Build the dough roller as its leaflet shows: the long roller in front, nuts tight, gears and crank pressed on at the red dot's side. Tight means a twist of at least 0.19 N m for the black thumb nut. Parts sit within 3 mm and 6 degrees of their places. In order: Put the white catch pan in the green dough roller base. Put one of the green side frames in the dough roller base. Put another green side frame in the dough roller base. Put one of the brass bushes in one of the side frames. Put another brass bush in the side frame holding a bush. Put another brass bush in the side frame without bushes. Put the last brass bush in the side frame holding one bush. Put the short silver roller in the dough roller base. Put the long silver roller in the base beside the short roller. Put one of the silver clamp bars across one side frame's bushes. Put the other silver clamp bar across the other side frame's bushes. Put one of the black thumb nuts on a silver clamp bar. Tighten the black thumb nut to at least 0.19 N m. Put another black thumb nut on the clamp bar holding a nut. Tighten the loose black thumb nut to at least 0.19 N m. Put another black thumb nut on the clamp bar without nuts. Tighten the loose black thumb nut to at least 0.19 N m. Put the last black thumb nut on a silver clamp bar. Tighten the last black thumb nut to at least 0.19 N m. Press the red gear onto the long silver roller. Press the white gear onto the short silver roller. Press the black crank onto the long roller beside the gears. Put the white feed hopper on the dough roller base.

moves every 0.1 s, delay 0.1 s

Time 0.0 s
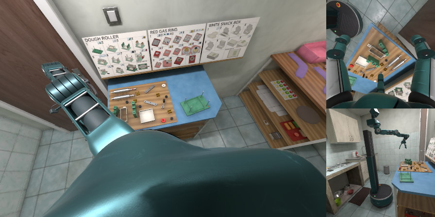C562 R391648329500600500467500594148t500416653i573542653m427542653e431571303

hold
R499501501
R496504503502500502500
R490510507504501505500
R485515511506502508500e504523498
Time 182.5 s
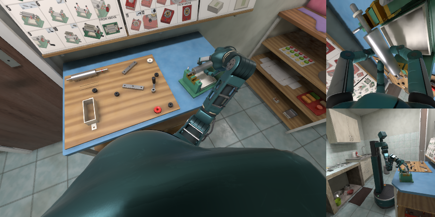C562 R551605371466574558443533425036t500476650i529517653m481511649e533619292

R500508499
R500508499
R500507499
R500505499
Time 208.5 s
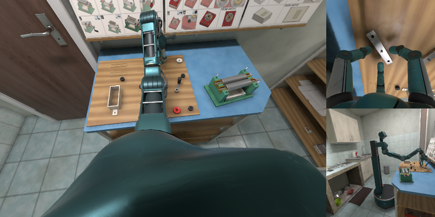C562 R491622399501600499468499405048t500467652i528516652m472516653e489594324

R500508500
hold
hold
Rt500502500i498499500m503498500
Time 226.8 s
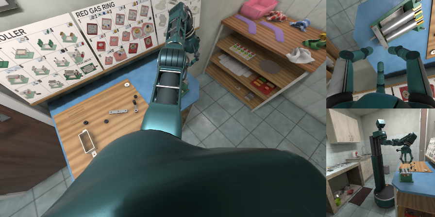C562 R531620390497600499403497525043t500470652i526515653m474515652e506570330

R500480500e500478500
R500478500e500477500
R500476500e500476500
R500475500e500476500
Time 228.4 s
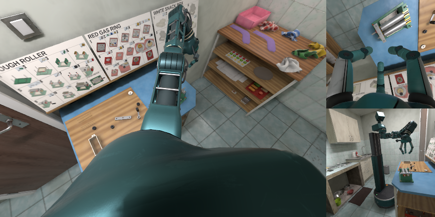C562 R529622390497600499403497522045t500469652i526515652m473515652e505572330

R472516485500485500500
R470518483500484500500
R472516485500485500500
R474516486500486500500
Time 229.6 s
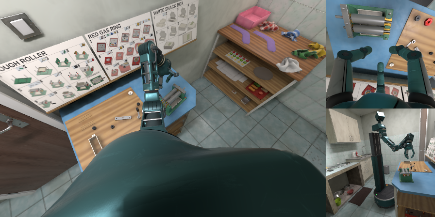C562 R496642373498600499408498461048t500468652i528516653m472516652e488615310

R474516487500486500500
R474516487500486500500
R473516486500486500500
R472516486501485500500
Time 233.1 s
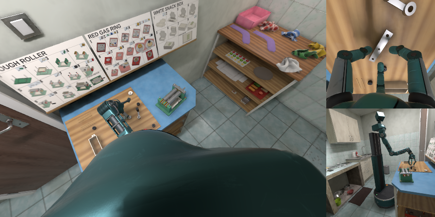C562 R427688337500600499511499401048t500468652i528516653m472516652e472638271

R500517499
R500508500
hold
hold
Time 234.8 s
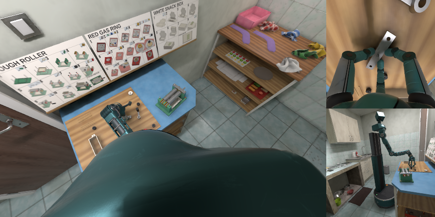C562 R427696336500600499511499401027t500476652i517510651m482510651e473639270

Rt500508498i496496498m503496498
Ri496496498m503496498
Ri497496498m503496498
Rt500508497i497495498m503495498
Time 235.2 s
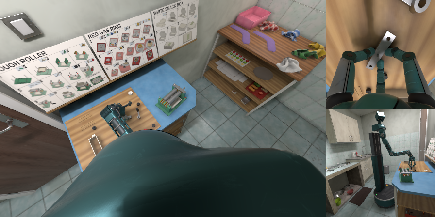C562 R427696337500600500511500401026t500476653i517510652m482510652e473638270

Ri497495498m503495498
Ri497495498m503495498
R500499500i497495498m502495498
R500494500i498495498m502495498
R501488500i498495498m502495498
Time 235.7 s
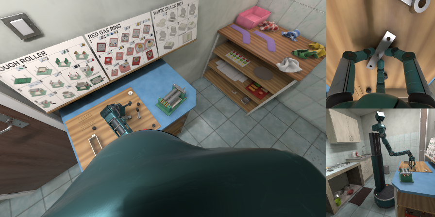C562 R427695336500600499511499401027t500476653i517510652m482510651e473639270

R507479502500502500500i498495499m502495499
R515474505500505500500i498495499m502495499
R522476507500508500500i498495499m502495499
R527482508500509500500i498495498m502494498
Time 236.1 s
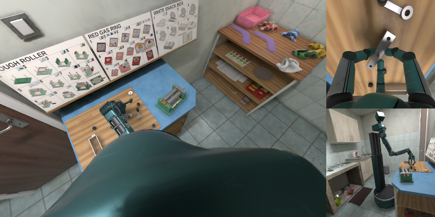C562 R431687338500600500506500400027t500476653i517510652m482510652e474639270

R532484510500510500500i498495498m502494498
R534484511500511500500i498495498m502494498
R533487510500511500500i498495499m501495499
R530490508499511499500i498495499m501495499
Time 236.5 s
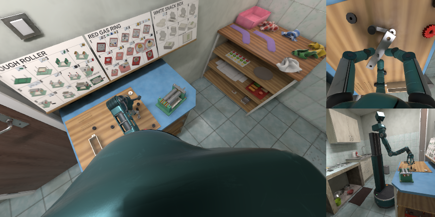C562 R444680342499600500491500400027t500476653i517510652m482510652e477639271

R528491508499510499500i498495498m501495498
R527490509500510499500i498494498m502494498
R528491509500509500500i498495498m502494498
R528491508500509500500i498495499m501495499
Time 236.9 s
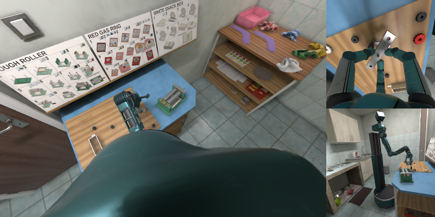C562 R455677345500600499477499403027t500476653i517510652m482510651e480639272

R528490508500509499500i499495499m501495499
R527490508500510499500i498495499m501495499
R528490509500510500500t500509496i498494498m502494498
R528491509500509500500i498494498m502494498
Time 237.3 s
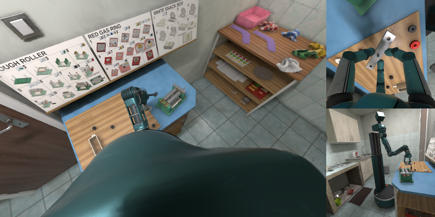C562 R467673348499600499464499407027t500476653i517510652m482510652e483639275

R528491509500509499500i498495498m502495498
R528491508500510499500i498495499m501495499
R528491508500510500500i498495499m501495499
R529490509500510500500i498494498m501495499
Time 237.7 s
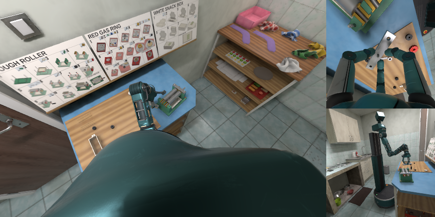C562 R479669352499600499451499413027t500476652i517510652m482510651e485638278

R529490509500510499500i498494498m502495499
R530491509500510499500i498494498m502494499
R534493510500511499500i498495499m502494499
R536496510500512500500i498495498m502494498
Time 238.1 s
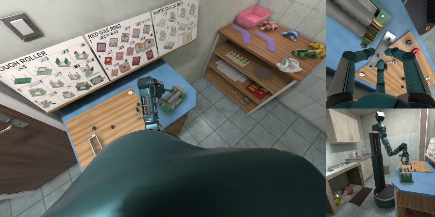C562 R491665356500600499439499420027t500476652i517510652m482510652e488636282

R527503508500509500500i498494498m502494498
R515509505500505500500i498494498m502495498
R505508501500502499500i498494498m501495498
Ri498494498m501495498
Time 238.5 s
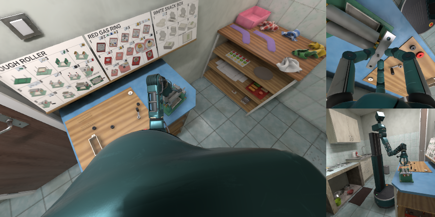C562 R500667358499600499431499428027t500476652i517510652m482510652e492635286

Ri498495499m501495499
R500500500i498495499m502495499
Ri498495498m502495499
Ri498494498m502494499
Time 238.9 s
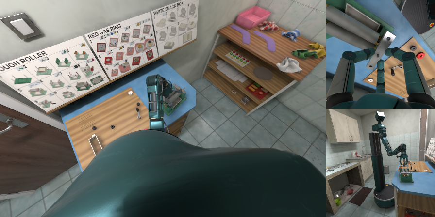C562 R501668358500600499431499428027t500476652i517510652m482510652e492635285

Ri498494498m502495498
Ri498494498m502494498
Ri498494498m502494498
Ri498494499m501495499
Ri498494499m501495499
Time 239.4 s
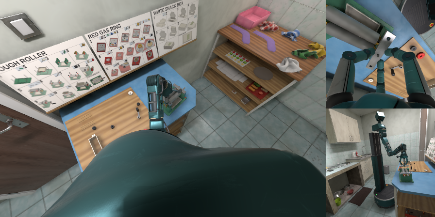C562 R501668358500600499431499428027t500476652i517510652m482510652e492635285

R499500500i498494499m501495499
R498500500500501501500i498494498m502494498
R498502500i498494498m502494499
R500503500i498494498m502495499
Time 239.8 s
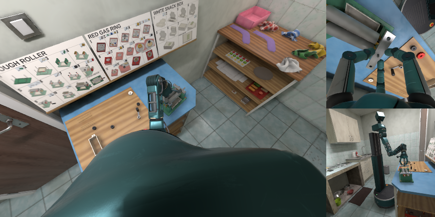C562 R500668358500600499431499428027t500476652i517510652m482510652e492635285

R500503500i498494498m502495498
R500503500i498494498m502494498
R500503500i498494498m502495498
R500503500i498494498m501495498
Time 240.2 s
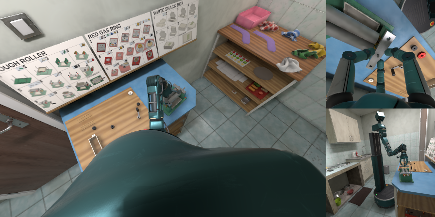C562 R500669358499600499430499428027t500476652i517510652m482510652e492635285

R500502500i498494498m501495498
Ri498494498m501495499
Ri498494498m502495499
Ri498494498m502495499
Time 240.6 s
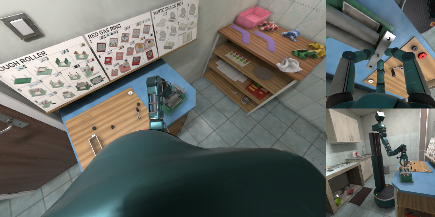C562 R500670358499600499430499428027t500476652i517510652m482510651e492636285

Ri498494498m502494499
R500503500i498494498m502495498
R500508500i498494498m502495498
R500511499i498494498m502495498
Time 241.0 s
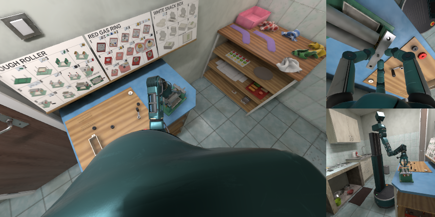C562 R500670359499600499430499428027t500476652i517510652m482510652e492636285

R500511500i498494498m501495499
R500509500i498494498m501495499
R500507500i498494499m501495499
Ri498494499m502494499
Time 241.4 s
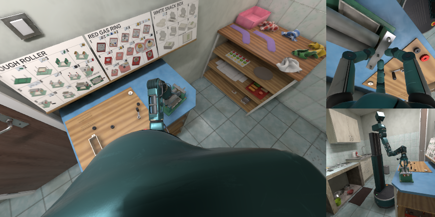C562 R500675358499600499430499428027t500476652i517510652m482510652e492636283

Rt500508497i498494498m502494498
Ri498494498m502494498
Ri498494498m502494498
R500501500t500506498i499496499m501496499
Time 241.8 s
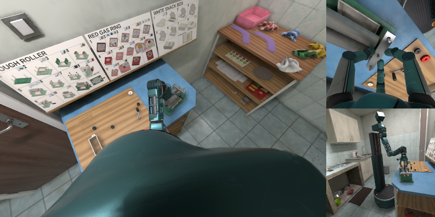C562 R500676359499600499430499428026t500476652i517510652m482510652e492636283

Rt500502500i500499500m500499500
Rt500499500i501500500m499500500
Rt500499500i501501500m499501500
Rt500498500i502501500m498501500
Rt500497500i502501500m498501500
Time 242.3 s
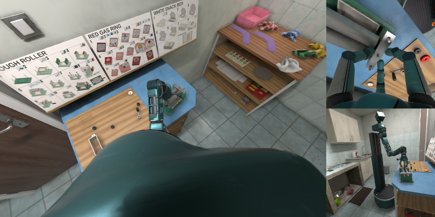C562 R500676359499600499430499428029t500475652i518511652m481511652e492636283

Rt500495500i504502500m496502500
Rt500494500i504502500m496502500
Rt500494501
Rt500495501i501501500m499501500
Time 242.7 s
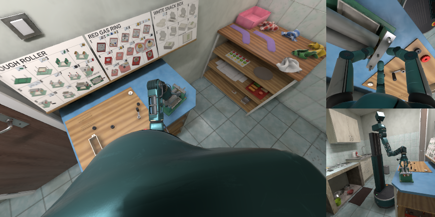C562 R500676359499600499430499428037t500471651i522513652m477513652e492636283

R500499500
R500494500
R498488501
R491480502500498500500t500502500i502501500m499500500
R482475503500496500500i498499500m501499500
